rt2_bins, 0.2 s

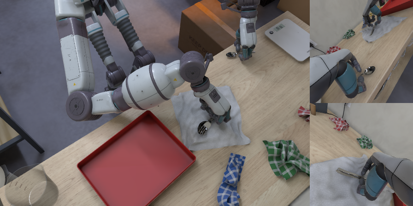R 807 -16 871, 0 1 -100, 98 18 0, 4, tips 24 41 133, 26 76 136, 9 54 91. L 641 296 857, 0 1 -100, -91 41 0, 6, tips 24 -39 133, 26 -77 135, 9 -54 93. Base. Camera 1067 -472 1790, -41 29 -87, 58 81 0

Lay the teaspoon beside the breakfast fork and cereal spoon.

0 128 128 128 128 128 128 245 128 128 128 128 128 128 128 128 128 128 128 128 128 128 128 241 128 128 128 128 128 128 128 128 128 128 128 128
